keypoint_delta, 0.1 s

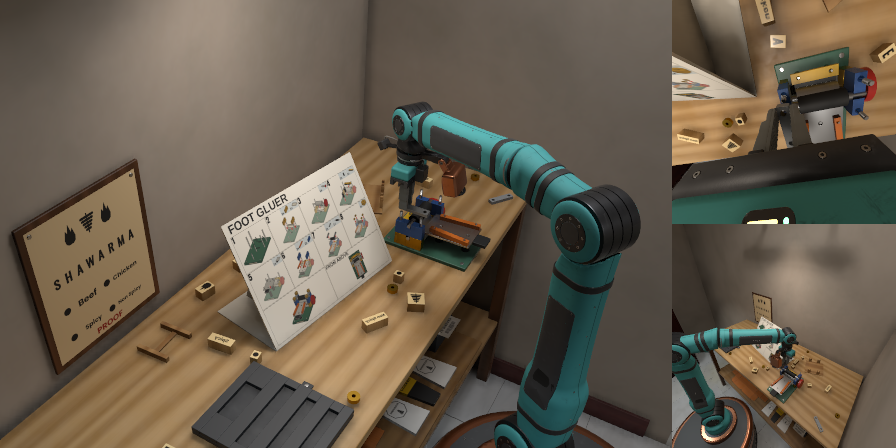R 194 971 1456, -1 100 -3, 51 3 86, 17. Base. Camera 1110, 1 58 81, 100 -2 0

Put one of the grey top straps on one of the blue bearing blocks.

R496502503505501508496501492 B500500500
